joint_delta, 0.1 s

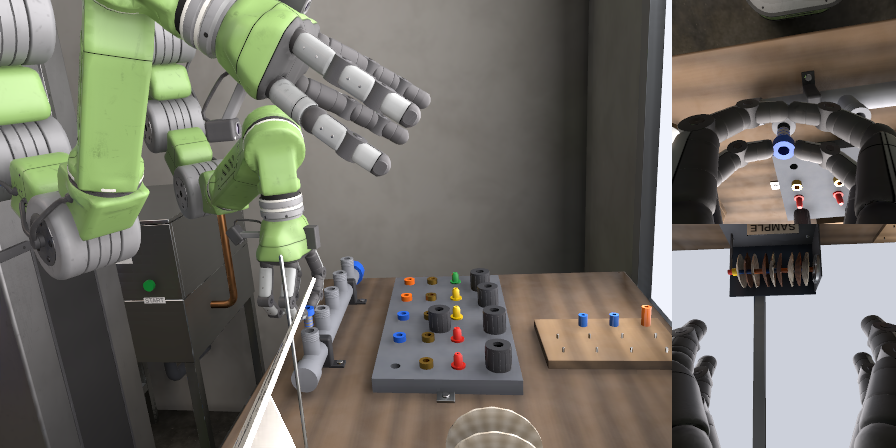R joints 30 -7 58 97 65 -119 -65, 568 -363 367, 82 0 -57, 0 100 0, 126, tips 18 -74 147, 18 74 147, -18 74 147, -18 -74 147. L joints -45 -4 41 79 115 154 60, 374 -90 80, 0 0 -100, 16 99 0, 0, tips 18 9 130, 18 -4 130, -18 -16 130, -18 16 130. Torso joints 731. Base. Camera 613 -794 409, -22 94 -26, 97 20 -10

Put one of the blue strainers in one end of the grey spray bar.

Ri500500500m500500500 L500501498500502498501500t500499499i500502499m500502499r500498499
